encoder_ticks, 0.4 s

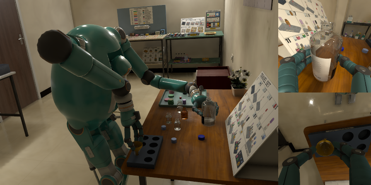R joints 97 88 -121 138 55 -52 -6, 312 -318 76, 17 -4 -99, 5 100 -3, 41, tips 0 -30 145, 12 27 146, -12 29 147. L joints 34 21 -17 73 99 -44 12, 570 41 60, 45 -86 -23, -89 -47 0, 58, tips 0 39 145, 12 -37 147, -12 -37 147. Torso joints 473. Base. Camera 627 -1092 587, -32 88 -34, 95 31 -8
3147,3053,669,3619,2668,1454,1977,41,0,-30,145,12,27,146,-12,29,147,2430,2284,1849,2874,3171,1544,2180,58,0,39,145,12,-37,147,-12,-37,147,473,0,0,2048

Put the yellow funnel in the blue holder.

3139,3046,669,3613,2660,1458,1983,26,0,-20,143,12,22,145,-12,22,145,2430,2284,1849,2873,3170,1543,2179,44,0,10,138,12,-15,142,-12,-13,142,473,0,0,2048
